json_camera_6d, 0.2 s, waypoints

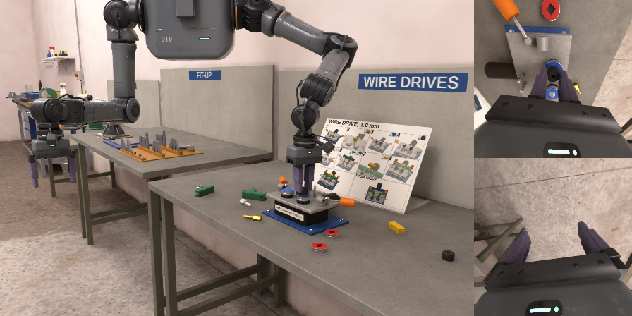R -549 66 1169, 2 98 17, -78 12 -62, 94. L 195 85 1141, 0 98 22, -90 10 -43, 25. Base. Camera 442, -1 -98 -21
{"right": {"position": [-0.549, 0.066, 1.169], "rotation": [0.628, 0.125, -0.768, -0.778, 0.122, -0.616], "gripper": 0.094}, "left": {"position": [0.195, 0.085, 1.141], "rotation": [0.438, 0.192, -0.878, -0.899, 0.098, -0.427], "gripper": 0.025}, "base": [0.000, 0.000, 0.000]}

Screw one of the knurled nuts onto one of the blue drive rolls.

{"right": {"position": [-0.549, 0.066, 1.168], "rotation": [0.628, 0.124, -0.769, -0.778, 0.121, -0.616], "gripper": 0.094}, "left": {"position": [0.196, 0.087, 1.138], "rotation": [-0.018, 0.206, -0.978, -1.000, 0.005, 0.019], "gripper": 0.000}, "base": [0.000, 0.000, 0.000]}
